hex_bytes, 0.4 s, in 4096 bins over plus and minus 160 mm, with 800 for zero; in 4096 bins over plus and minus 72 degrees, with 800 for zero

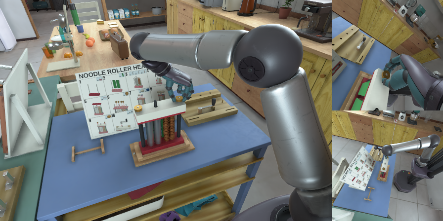R 36 405 596, 0 100 0, 98 0 20, 19, tips 14 29 124, 24 64 125, 6 63 125, -10 43 56, -22 42 51. Base. Camera 645, -2 61 79, 100 3 0

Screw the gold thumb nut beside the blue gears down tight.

7FC8088027FF803813F36800800800800800800800800800800800800800800800800800800
